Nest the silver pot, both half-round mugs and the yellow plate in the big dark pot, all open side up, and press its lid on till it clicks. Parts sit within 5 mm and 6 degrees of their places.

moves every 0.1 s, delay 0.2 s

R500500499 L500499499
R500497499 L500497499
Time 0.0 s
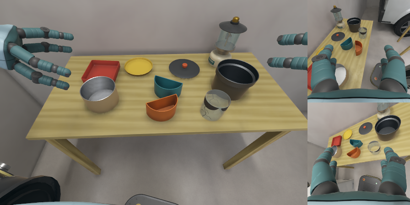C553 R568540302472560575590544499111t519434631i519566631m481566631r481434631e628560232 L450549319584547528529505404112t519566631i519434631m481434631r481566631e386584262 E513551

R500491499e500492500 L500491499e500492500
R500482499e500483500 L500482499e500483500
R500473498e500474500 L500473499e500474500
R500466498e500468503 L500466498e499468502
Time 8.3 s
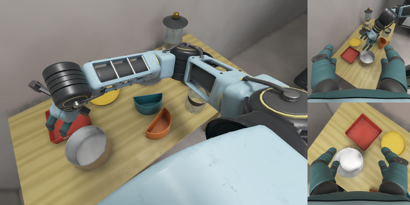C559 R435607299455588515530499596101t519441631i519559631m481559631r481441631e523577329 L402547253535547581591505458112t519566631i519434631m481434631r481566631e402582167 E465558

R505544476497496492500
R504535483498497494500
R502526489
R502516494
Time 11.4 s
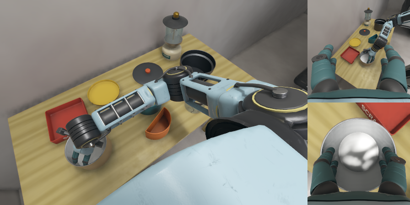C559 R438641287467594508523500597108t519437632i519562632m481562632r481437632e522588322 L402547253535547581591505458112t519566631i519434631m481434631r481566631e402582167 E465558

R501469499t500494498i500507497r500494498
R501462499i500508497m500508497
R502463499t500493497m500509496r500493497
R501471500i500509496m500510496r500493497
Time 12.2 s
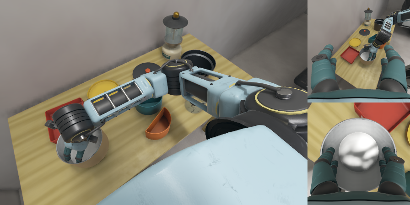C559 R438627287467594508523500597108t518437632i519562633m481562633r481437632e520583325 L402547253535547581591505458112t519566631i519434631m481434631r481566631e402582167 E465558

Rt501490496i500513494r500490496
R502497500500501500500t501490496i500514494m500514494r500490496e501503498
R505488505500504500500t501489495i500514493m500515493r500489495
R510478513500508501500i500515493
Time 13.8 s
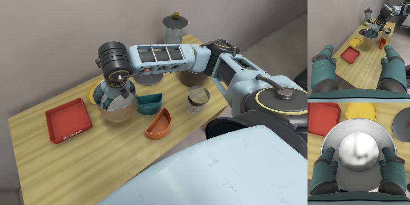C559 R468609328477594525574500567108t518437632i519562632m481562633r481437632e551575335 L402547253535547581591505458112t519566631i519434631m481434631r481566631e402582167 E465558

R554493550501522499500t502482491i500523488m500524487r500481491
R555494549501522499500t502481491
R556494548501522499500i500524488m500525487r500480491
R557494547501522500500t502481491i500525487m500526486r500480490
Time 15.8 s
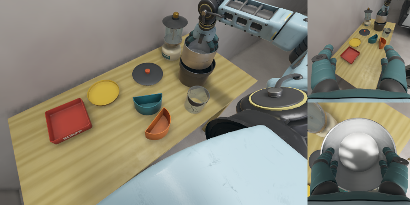C559 R556607393515594530589500455109t518437631i519562631m481562632r481437632e597552318 L402547253535547581591505458112t519566631i519434631m481434631r481566631e402582166 E465558

Ri500534480
Rt503473485m500536477r500471483
Ri500535479m500537476
Rt503472484r500470482
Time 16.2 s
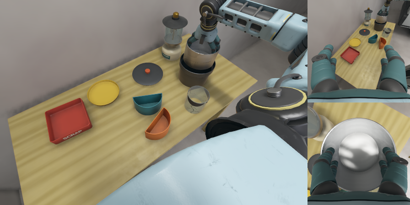C559 R558608394516594530588500452109t518437632i519562631m481562632r481437632e597553318 L402547253535547581591505458112t519566631i519434631m481434631r481566631e402582166 E465558

R500503498501500499500m500538475
R500511498502500499500
R500519497t503471482r500469481
R500524498m500539473
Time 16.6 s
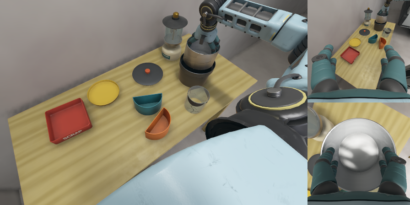C559 R558609394517594530588500452109t518437632i519562632m481562633r481437632e597553318 L402547253535547581591505458112t519566631i519434631m481434631r481566631e402582166 E465558

R500526498m500539472r500468481
R500528498t503470482m500540471r500468480
R500533498m500541470r500468480
R500539498i500536477m500540470r500468479
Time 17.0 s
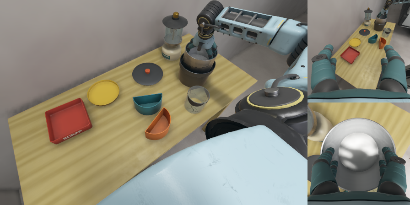C559 R558617394517594531588500452109t518436631i519561632m481561634r481437632e597554318 L402547253535547581591505458112t519566631i519434631m481434631r481566631e402582166 E465558

R500543498i500537477m500540472
R500541499m500539472r500468478
R501536498i500537476m500538473
R500527498t504471482i500538475m500537474r500467477
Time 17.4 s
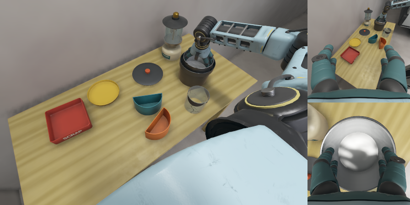C559 R558630394517594531588500452109t518436631i519561633m481561634r481436633e595557319 L402547253535547581591505458112t519566631i519434631m481434631r481566631e402582166 E465558

R500518498i500539474m500536475
Ri500540473m500535476
Ri500540472
Ri500541471
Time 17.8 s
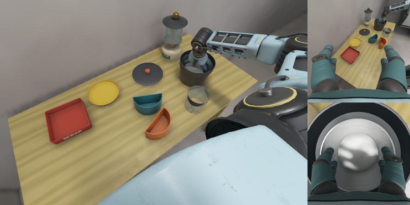C559 R558639394517594531588500452109t518435631i519561634m481560632r481436631e594561320 L402547253535547581591505458112t519566631i519434631m481434631r481566631e402582166 E465558

Ri500541470m500537477r500466478
Ri500541471
Ri500540471m500538476r500465477
Ri500539472m500538475
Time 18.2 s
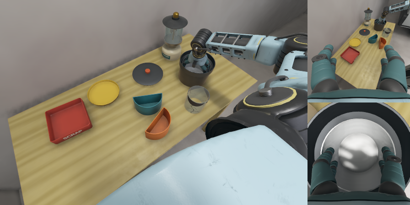C559 R558639394517593532588500452108t518436631i519561634m481561632r481437631e593561321 L402547253535547581591505458112t519566631i519434631m481434631r481566631e402582167 E465558

R501500499i500538473m500539475
Ri500538473m500540473r500464476
Ri500537474m500540472
R501501499t503475486i500532479m500536476r500469481
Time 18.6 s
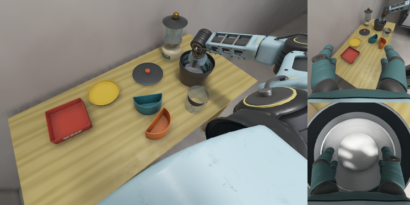C559 R558639394518593531588500452108t519436631i519561634m481561634r481436631e593561321 L402547253535547581591505458112t519566631i519434631m481434631r481566631e402582167 E465558

Rt501498498i500509494m500511493r500494496
R501502499t500503499i500502497m500504495r500501498
Rt500505500i500499499m500502497r500503499
R501501499m500499499r500504500
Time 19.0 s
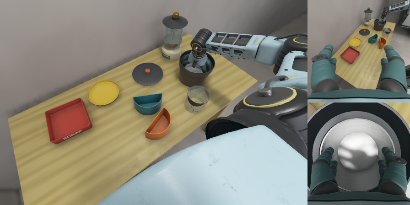C559 R558640394517594531588499452109t519436631i519561631m481561633r481436632e593561321 L402547253535547581591505458112t519566631i519434631m481434631r481566631e402582166 E465558

Rt500508502i500488503m500491502r500511503
Rt500517503i500474503m500476504r500525504
Rt499500500i500501500m500500499r500500499
Rt500495499i500508498
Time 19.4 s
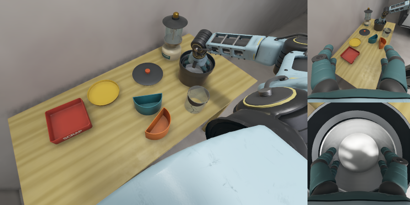C559 R558640394517593531588500452096t519443632i519555632m481557632r481443632e593561320 L402547253535547581591505458112t519566631i519434631m481434631r481566631e402582167 E465558

Rm500511497r500488497
hold
R499499499
Rr500499500
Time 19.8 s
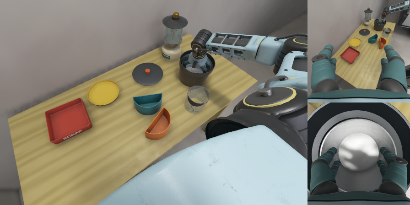C559 R558640394517593531588500452099t519442632i519557631m481558631r481442631e593561321 L402547253535547581591505458112t519566631i519434631m481434631r481566631e402582167 E465558

hold
hold
R500497499i500499500m500499500r500501500
R500487499t500502500i500495501m500496501r500505501
R500473499t500508501i500486502m500487502r500514502
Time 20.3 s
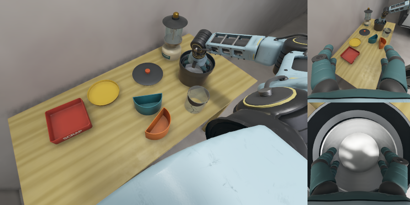C559 R558640394517593531588500452101t519441631i519559631m481559631r481441631e593561321 L402547253535547581591505458112t519566631i519434631m481434631r481566631e402582166 E465558

R500456499t500504500i500496500m500496500r500505500
R497445499501500501500t500503499i500498499m500498499r500502499
R481448502504499504500t500502499i500501499m500500499r500500499
R463459505508499507500t500504500i500493500m500494500r500506500
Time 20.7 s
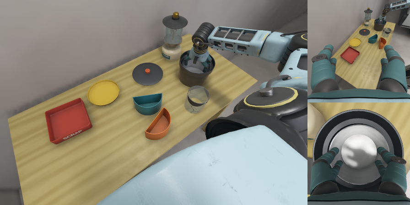C559 R557631394517593531588500452087t519447632i519551632m481551632r481449632e595559320 L402547253535547581591505458112t519566631i519434631m481434631r481566631e402582166 E465558

R446473508512498510500t500514501i500477500m500478500r500522500
R437483509514498512500t500505500i500496500m500497500r500504500
R433491507515497514500t500500499i500501499m500501499
R431495504515497515500t500505499i500495499m500495499r500505499
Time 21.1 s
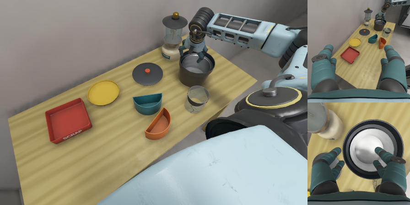C559 R545618396509591540588511454068t519455632i519540632m481541632r481459632e595557320 L402547253535547581591505458112t519566631i519434631m481434631r481566631e402582167 E465558

R431497501515497516500t500503499i500500499m500499499r500500499
R431498498515497517500t500505500i500498500m500497500r500503500e483516510
R431499493514496518500t500503500i500496500m500496500r500504500
R432499488513496519500t500505500i500497500m500496500r500504500
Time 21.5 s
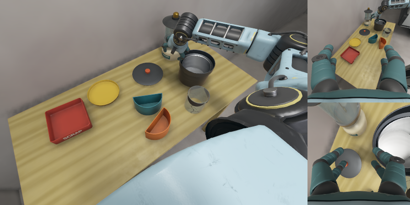C559 R523617398494584554586532460064t519459631i519539631m481540631r481460631e590562324 L402547253535547581591505458112t519566631i519434631m481434631r481566631e402582166 E465558

R434499480511496519500t500506500i500491499m500491499r500508499
R437500472509496518500i500497500m500496500r500504500
R443499462505496516500t500505500i500492499m500492499r500508499
R451500452500496513500t500511498i500484497m500484497r500517497
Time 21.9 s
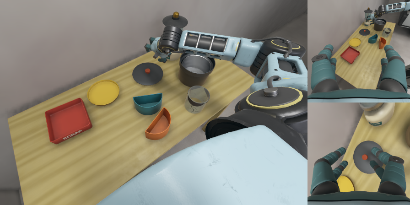C559 R501616394476573564579553469054t519464631i519534631m481535631r481465631e584568326 L402547253535547581591505458112t519566631i519434631m481434631r481566631e402582166 E465558

R464500444494497508500t500503500i500496500m500496500r500504500
R476500437488498503500t500508499i500489498m500489498r500511498
R488501434484499499500t500500501i500504501m500504501r500496501
R498503432481499495500t500503501i500501501m500501501r500499501
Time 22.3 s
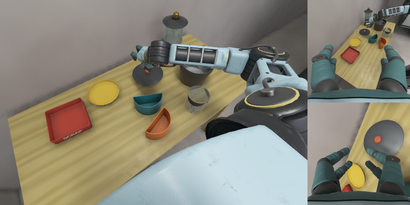C559 R486616379465569563572563471037t519471630i519525630m481525630r481475630e580573327 L402547253535547581591505458112t519566631i519434631m481434631r481566631e402582167 E465558

R507506433479500492500t500501500i500498500m500498500r500502500
R513509435478500489500t500504500i500498501m500498501r500502501
R519511438478500487500t500505499i500494499m500493499r500507499e497499502
R522513440478500486500t500511498i500485496m500485496r500516496e498499502
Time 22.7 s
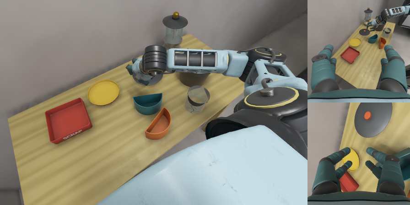C559 R485618355469584546575551458032t519475631i519523630m481523630r481477630e579575327 L402547253535547581591505458112t519566631i519434631m481434631r481566631e402582167 E465558

R525515442478501486500t500501500i500498500m500498500r500502500
R527517444478501486500t500507498i500489497m500489497r500511497
R527518447479501486500t500501501i500502502m500503502r500497502
R526519451481500487500t500503499i500496499m500496499r500505499
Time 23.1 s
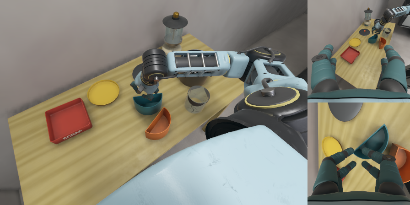C559 R491622338481594528580531449018t519481630i519516629m481515629r481485629e578575327 L402547253535547581591505458112t519566631i519434631m481434631r481566631e402582167 E465558

R523519457483500488500t500500502i500502503m500503503r500497503
R520519464486500490500t500503499i500494498m500493498r500506498
R515518474489500492500t500512496i500482492m500482492r500518492
R510516481492500495500t500501500i500499500m500498500r500502500
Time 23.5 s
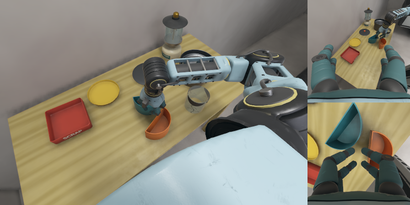C559 R499628322494599508583510445013t519484630i519514630m481514630r481487630e579576326 L402547253535547581591505458112t519566631i519434631m481434631r481566631e402582167 E465558

R506511489t500504499i500494498m500494498r500506498
Rt500494503i500511505m500509504r500491504
Rr500492503
hold
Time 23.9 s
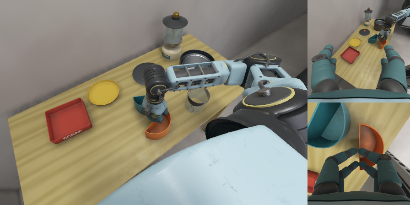C559 R502633316500600500583501444000t519489629i519506627m481507628r481493628e579578325 L402547253535547581591505458112t519566631i519434631m481434631r481566631e402582167 E465558

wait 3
R501500500
hold
hold
R502505501500501500500
R502510502
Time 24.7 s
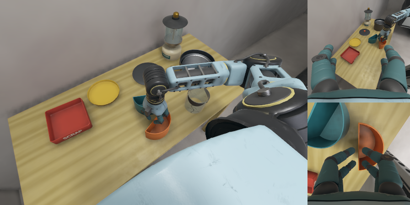C559 R503633316500600500583500444014t519485631i519515631m481515631r481485631e579578325 L402547253535547581591505458112t519566631i519434631m481434631r481566631e402582167 E465558

R502514502
R502515501
R501515500
R501514499
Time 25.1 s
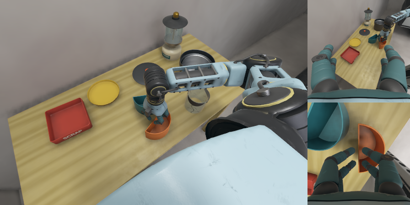C559 R503636317500600500582500443014t519484631i519515631m481515631r481485631e579579325 L402547253535547581591505458112t519566631i519434631m481434631r481566631e402582167 E465558

R501510500
hold
hold
Rt500504500i500495500m500495500r500505500
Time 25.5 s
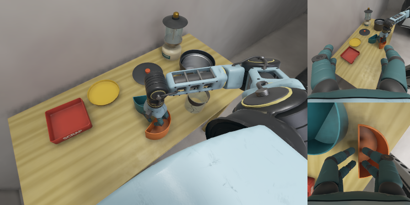C559 R503641317500600500582500443014t519484631i519515631m481515631r481485631e579580324 L402547253535547581591505458112t519566631i519434631m481434631r481566631e402582167 E465558

hold
Rt500505500i500495500m500494500r500505500
Rt500505500i500495500m500494500r500505500
Rt500505500i500495500m500494500r500505500
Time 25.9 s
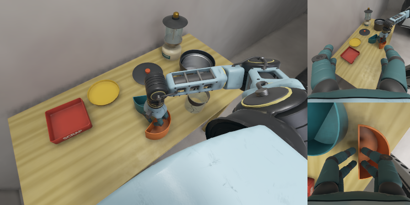C559 R503641317500600500582500443008t519487631i519512631m481512631r481488631e579580324 L402547253535547581591505458112t519566631i519434631m481434631r481566631e402582167 E465558

Rt500505500i500495500m500495500r500505500
R501499499t500501500i500498499m500497499r500502499
R501494499t500508496i500487493m500486493r500514493
R501487499t500515491i500476485m500475484r500524485
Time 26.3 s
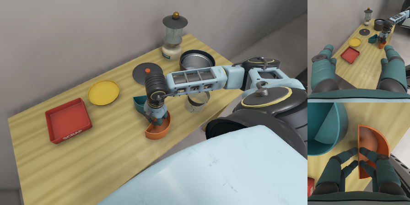C559 R503641317500600500582500443000t519492632i519508632m481508632r481492632e579580324 L402547253535547581591505458112t519566631i519434631m481434631r481566631e402582167 E465558

R501475500t500519488i500470480m500469479r500531479
R501466500t500518489i500471481r500530480
R501463499m500471480
R501467499t500517491
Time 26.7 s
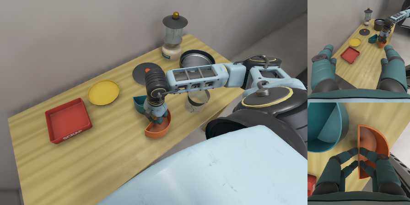C559 R503636317500600500582500443000t519494630i519507631m481506631r481493631e579579324 L402547253535547581591505458112t519566631i519434631m481434631r481566631e402582167 E465558

R501478499
hold
hold
hold
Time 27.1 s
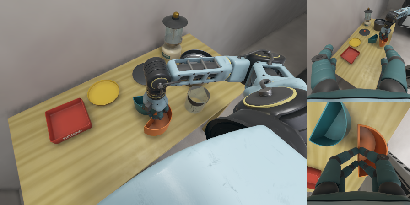C559 R503626317500600500582500443000t519494630i519507631m481506631r481493631e579576326 L402547253535547581591505458112t519566631i519434631m481434631r481566631e402582167 E465558

hold
R500486500500499500500
R500472502500497500500
R499454504500495500500
R498443506500493500500
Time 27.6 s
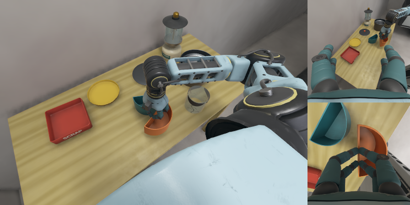C559 R503625317500600500583500444000t519494630i519507631m481506631r481493631e579576326 L402547253535547581591505458112t519566631i519434631m481434631r481566631e402582167 E465558

R498435509500491499500e487474516
R498431511500490499500e487462518
R499429514500489499500e490454517
R501429516500489500500e492451512
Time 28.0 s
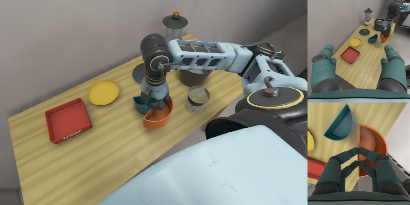C559 R502609319499600500586500449000t519494630i519507631m481506631r481493631e576571330 L402547253535547581591505458112t519566631i519434631m481434631r481566631e402582167 E465558

R503430520500488500500e496453508
R506432525500487500500e498454504 Le500500500
R510437532500486500500e502457499
R514443539500484500500e506462496
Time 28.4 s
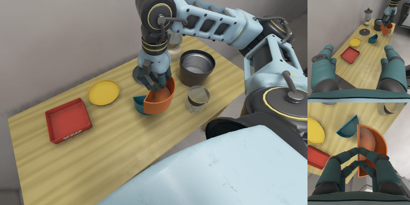C559 R502586324500600500592500460000t519494630i519507631m481506631r481493631e573556334 L402547253535547581591505458112t519566631i519434631m481434631r481566631e402582167 E465558

R520452546500483500500e510469493
R526462552500482500500e513475491
R532474557500482500500e514484491
R536483559501481500500e514489491
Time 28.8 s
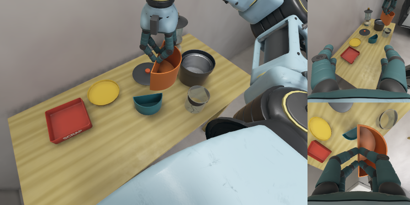C559 R506566338500600500598500479000t519494630i519507631m481506631r481493631e576542333 L402547253535547581591505458112t519566631i519434631m481434631r481566631e402582167 E465558

R539492560501481500500e513493492
R542496560501481499500e511495493
R544500559501481499500e508497495
R545502557502481499500e505499497
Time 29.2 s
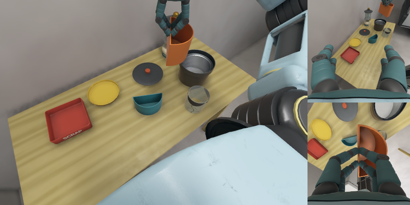C559 R515560354499600499600501497000t519494630i519507631m481506631r481493631e579539331 L402547253535547581591505458112t519566631i519434631m481434631r481566631e402582167 E465558

R547506555502481499500e504502498
R548511553502480499500t500516491m500470479e502502499
R549520550501480499500
R548528545501480499500
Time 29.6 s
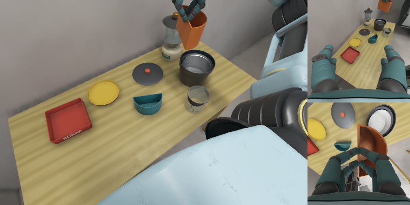C559 R530561375499600499598501521000t519494630i519507631m481506631r481493631e582539329 L402547253535547581591505458112t519566631i519434631m481434631r481566631e402582167 E465558

R545540538501480499500
R541550529502481499500
R535559521502483499500
R530564514501485499500
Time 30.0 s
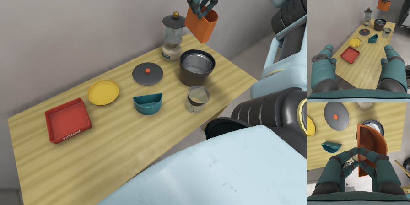C559 R545570390499600499591502542000t519494630i519507631m481506631r481493631e583541329 L402547253535547581591505458112t519566631i519434631m481434631r481566631e402582166 E465558

R524565508501486499500
R520563504501488499500
R515556501501490499500 L500500499
R512547499501492500500
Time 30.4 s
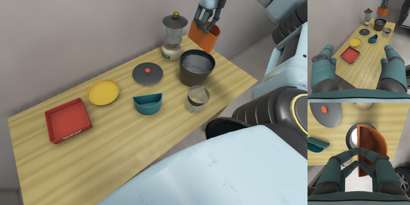C559 R553587395499600499583501555000t519494630i519507631m481506631r481493631e586545327 L402546253535547581591505458112t519566631i519434631m481434631r481566631e401582167 E465558

R507537498500494500500
R505527498500495500500
R503516498
hold
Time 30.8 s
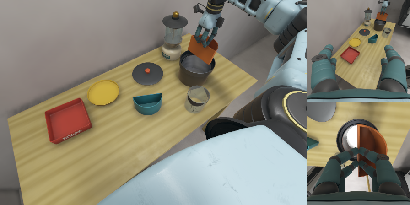C559 R557605395500600499577500564000t519494630i519507631m481506631r481493631e589550325 L402547253535547581591505458112t519566631i519434631m481434631r481566631e401582166 E465558

hold
hold
Rt500515492i500471480
hold
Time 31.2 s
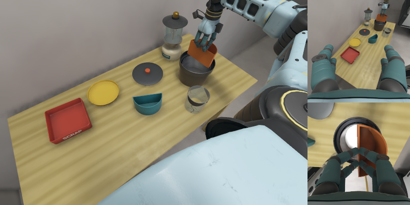C559 R558608395500600499576500566000t519494630i519507631m481506631r481493631e589550325 L402547253535547581591505458112t519566631i519434631m481434631r481566631e402582166 E465558

hold
hold
R499498498
hold
hold
R500499499
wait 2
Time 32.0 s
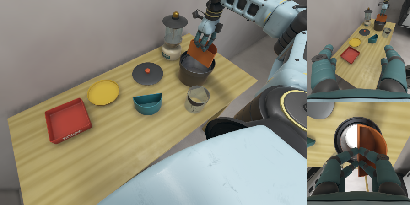C559 R558608395500600499576500566000t519494630i519507630m481506631r481493631e589550325 L402547253535547581591505458112t519566631i519434631m481434631r481566631e402582167 E465558

R500503497503500497500
R500507496504500495500
R500515495504500495500
R500521497
R500526498
R500529499
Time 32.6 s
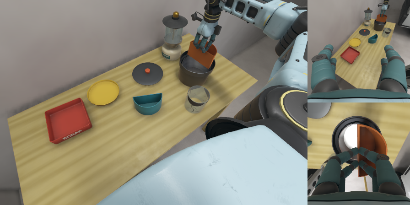C559 R558610394504600503576495565000t519494630i519506630m481506631r481493631e590550325 L402547253535547581591505458112t519566631i519434631m481434631r481566631e402582167 E465558

R500535499
R500541499
R500542499
R500540500e491506506
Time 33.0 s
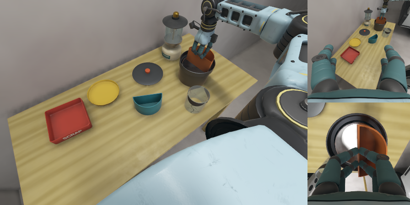C559 R558621394505600503575494565000t519494630i519506630m481506631r481493631e589553325 L402547253535547581591505458112t519566631i519434631m481434631r481566631e402582167 E465558

R501532500
R501524500
R501514499
hold
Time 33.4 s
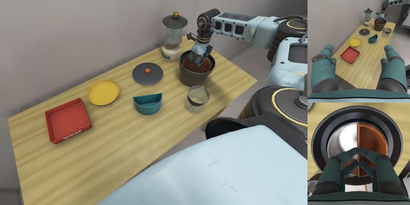C559 R558633394505600503575494565000t519494630i519506630m481506631r481493631e587555327 L402547253535547581591505458112t519566631i519434631m481434631r481566631e402582166 E465558

hold
hold
R500499499
hold
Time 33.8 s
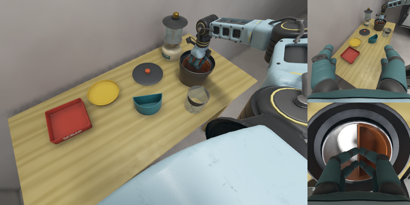C559 R558637395505600503575494565000t519494630i519506630m481506631r481493631e586556327 L402547253535547581591505458112t519566631i519434631m481434631r481566631e402582167 E465558

R500500499
R500501499t500515493m500469478r500530479
R500502499t500507497i500484492m500483491r500516492
Rt500500499i500501500m500501500r500500501
Rt500498500i500502500m500502500r500498500
R500501500t500496500i500504500m500504500r500496500
